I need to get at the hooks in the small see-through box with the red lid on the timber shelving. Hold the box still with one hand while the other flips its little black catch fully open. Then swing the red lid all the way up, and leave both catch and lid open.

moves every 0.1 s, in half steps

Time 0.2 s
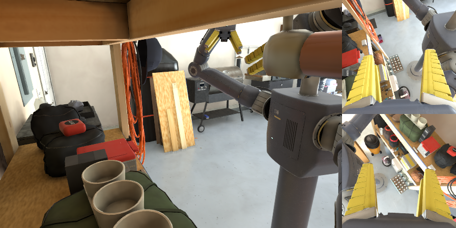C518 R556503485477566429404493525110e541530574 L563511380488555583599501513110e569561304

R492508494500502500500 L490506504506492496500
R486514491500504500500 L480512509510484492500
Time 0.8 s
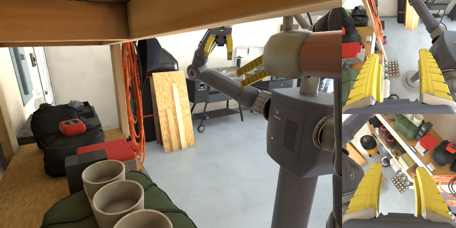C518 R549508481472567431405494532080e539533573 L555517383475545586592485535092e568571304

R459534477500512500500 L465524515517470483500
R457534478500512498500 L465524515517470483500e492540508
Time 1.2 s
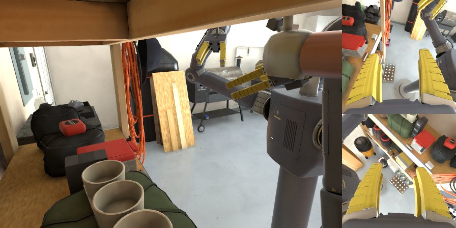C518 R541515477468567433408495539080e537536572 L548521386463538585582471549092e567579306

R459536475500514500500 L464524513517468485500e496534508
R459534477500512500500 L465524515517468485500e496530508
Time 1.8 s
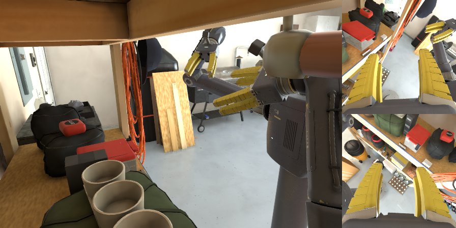C518 R527526469460568439415496552080e532541569 L536529391441530574553445565092e566588308

R455532476500510500500 L462524513517470483500
R453532478500512498500 L460524513517468485500
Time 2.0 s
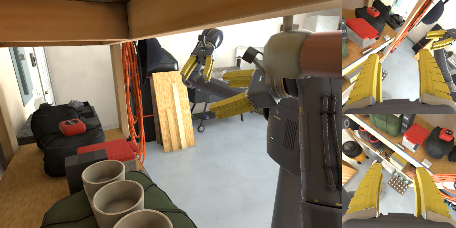C518 R522529466458568440416497555080e531543567 L532532392434529569542438566092e565589309

R455530478500512500500 L460526513519468485500
R455530478500510500500 L460526511519470483500e485510517
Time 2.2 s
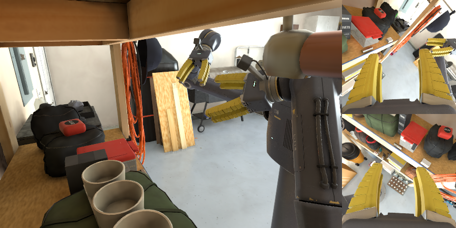C518 R517533464456568442419497558080e529544566 L528535394428529564531431566092e564590310

R455530476500510500500 L460526511517470483500e483506519
R453530476500512498500 L460526513517470483500
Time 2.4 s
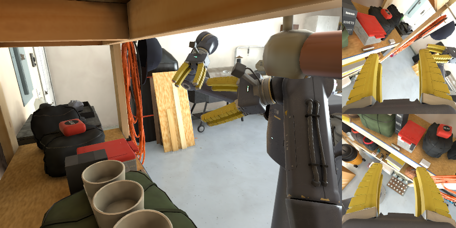C518 R512536461454569444421497561080e528546564 L524537395424529558520426564092e562591312

R455528478500512498500 L460526513517470483500
R455528478500510500500 L458526512517470483500
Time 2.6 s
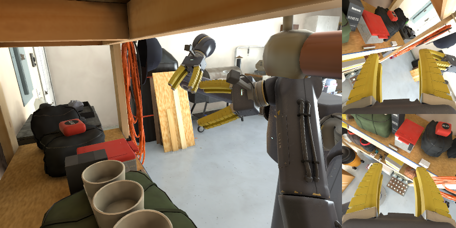C518 R508539459452569446423498564080e526547562 L519540396420531551508421560092e560591314

R453530476500508500500 L458526512517468483500
R453528476500510500500 L458526512519468483500e492474502
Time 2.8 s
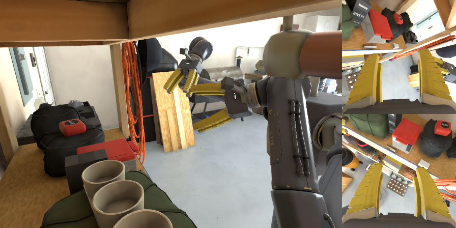C518 R503542456451569447425498566080e525548560 L515543398416532544497417555092e558590316

R453528478500510500500 L458526512519470485500e500460492
R453528478500510500500 L458526510517470485500e502452490
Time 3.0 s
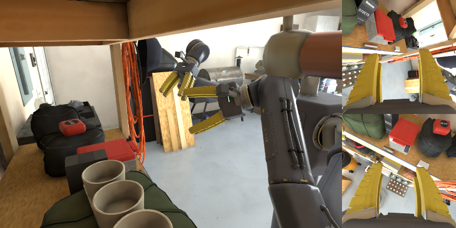C518 R499544454450569449427498569080e523550557 L512545398414534539489414550092e558586315

R453528478498510500500 L456526510517470483500e496450496
R453528476498510500500 L456526512517470483500e496442498
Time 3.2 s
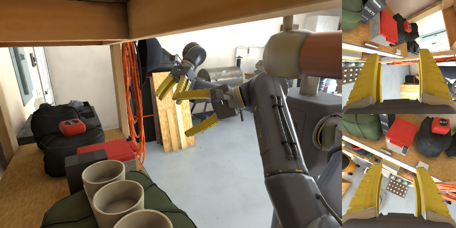C518 R493548452448569450430499572080e522551555 L506548400412538530476412541092e558581315

R453526476500508500500 L456528510519470483500e502426494
R451528478500508500500 L456528510519470483500e504416494
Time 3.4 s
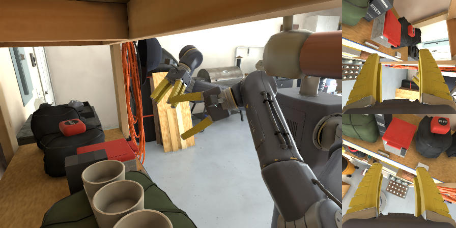C518 R488550449447570452432499574080e520553552 L501551401411541522467411531092e557574314

R453526478500510500500 L454528508517470483500e500416502
R453528478500510500500 L454526510517470483500e493426514
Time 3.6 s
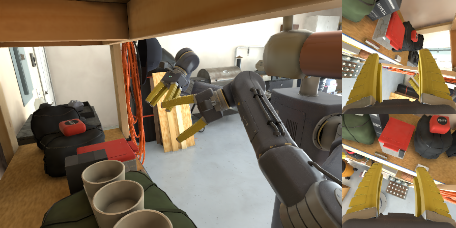C518 R483553447445570454435499576080e519554550 L496554402412545515459412522092e558566314

R453526476500510500500 L456526512519470483500e485438525
R453528476500508498500 L456526512519470483500e479450533
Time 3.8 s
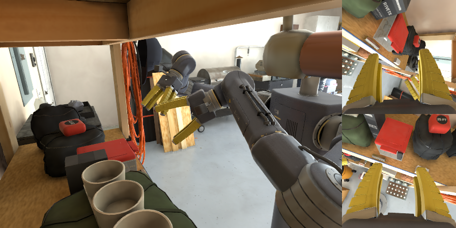C518 R478556444444570456438499578080e517556547 L492557403413549509452413511092e556559317

R453528478500510498500 L454528512517470483500e475462537
R455526478500510500500 L454528512517470483500e473472541
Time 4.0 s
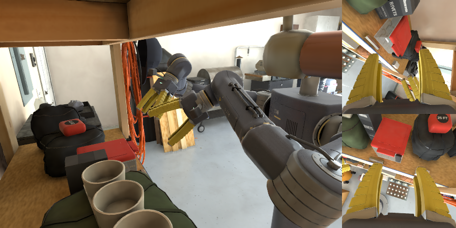C518 R473559442443571458440500580080e516557543 L487560404416554503446416500092e554555321

R457522480500508502500 L456528512519470483500e475470541
R463520481500506500500 L458526510519472483500e479468539
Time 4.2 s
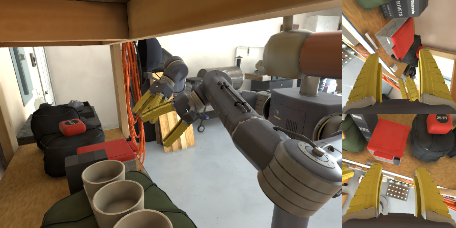C518 R470561440442571459442499581080e515558540 L483562405418557499443418490092e551552325

R469516485498506500500 L460526509517472483500e481470539
R478514489 L466522509514476487500e483476535
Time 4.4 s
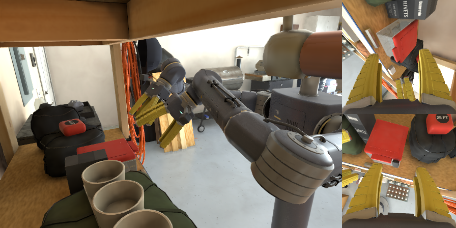C518 R466563438442571460444500583080e514559538 L478566406423564493439424477092e549549329

R484510493500504500500 L474516507510484492500e487484524
R492504496 L486508505506492496500e495490514
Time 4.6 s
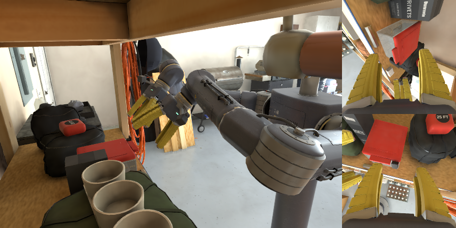C518 R464564438441571461445500583080e514560537 L476567407425566492439426472092e547547332

L494502500502496498500
R500500500 L500500502
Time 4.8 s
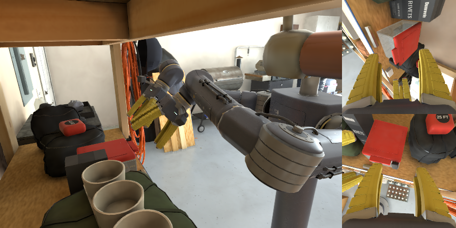C518 R464564437441571461445500583080e514560537 L476567407426566491439427471092e547546332

hold
R500500500500500500460
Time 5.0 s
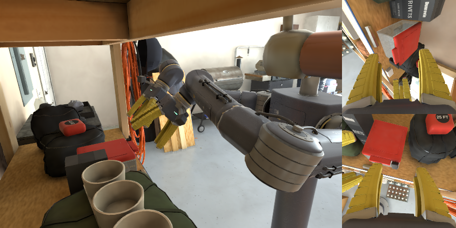C518 R464564437441571461445500584080e514560537 L476567407426566491438427471092e547546332

R498502498500500500460 L490506500500498498500
R494502496500500498460 L474516499498496496500
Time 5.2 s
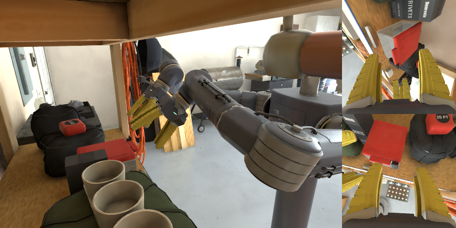C518 R464564437441571461445500584080e514560536 L474568407426567490438427470092e547546333

R488504494502500496500 L454532500496494492500e487492526
R484506493504500496500 L438544498496490488500e479492539
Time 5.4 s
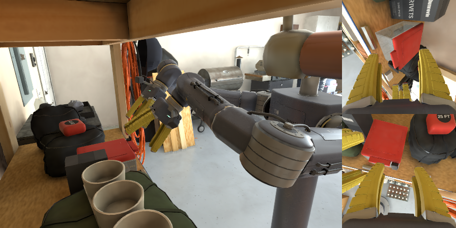C518 R462565437442572462445500584065e513560535 L469572407429569487436429470092e545546335

R480508489504498496460 L438550496495488486500e476500545
R475508485506498494460 L444554494493488486500e478498545
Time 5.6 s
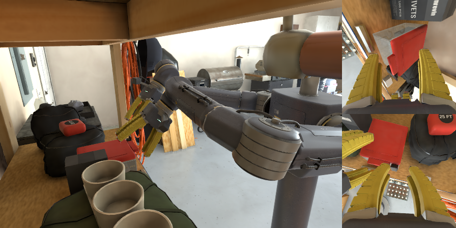C518 R461565436443573462445500583046e513559533 L464576407432572484435431468092e543546340

R473510481506500492460 L458546494494490488500e483494539
R475510479506500492468 L470534495496492492500e487500528
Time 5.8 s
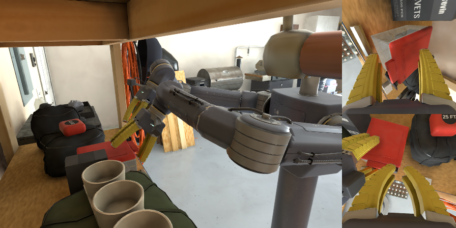C518 R457567433446577464444500583012e512558530 L458582406437575479432434467092e541545344

R475512479506500492500 L480526497
R477508479506500492500 L484526499500498498486
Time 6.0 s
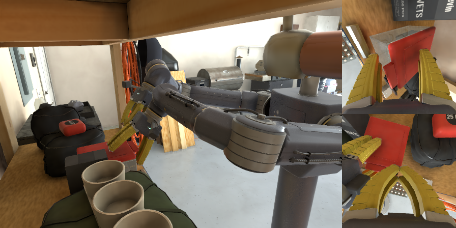C518 R455568431449579466444500583000e512557526 L456585406438575478432435467092e540546346

R481506481504500494500 L490522498
R485506483504500496500 L496520500
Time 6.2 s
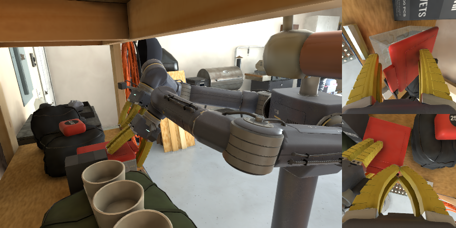C518 R453568429451581467444500583000e511556522 L455587406438576478432435466093e539548347

R490506488502500496500 L498518500
R494504490502500498500 L500520500
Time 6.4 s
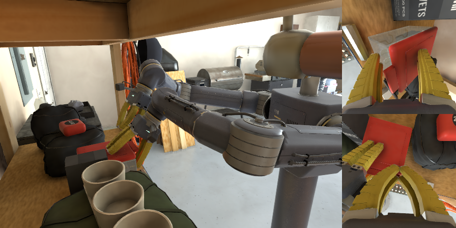C518 R452569428452581468444500583000e511555520 L455586405437574477433433467088e539548347

R494502496 L502524502
hold
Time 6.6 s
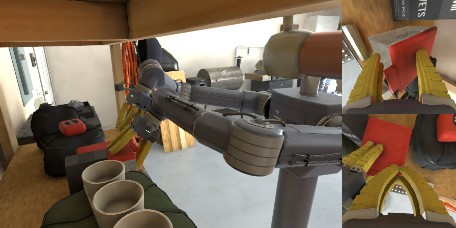C518 R452569427452582468444500583000e511555519 L455586405437574477434433467085e539548346

hold
hold
R498502500500500498500
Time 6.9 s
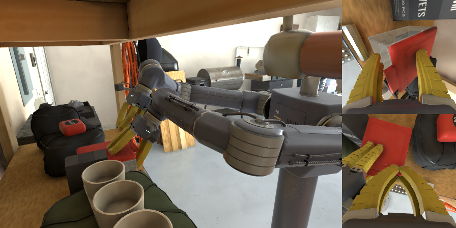C518 R452569427452582468444500583000e511555519 L455586405437574477434433467085e539548346

R496504500
R492514502
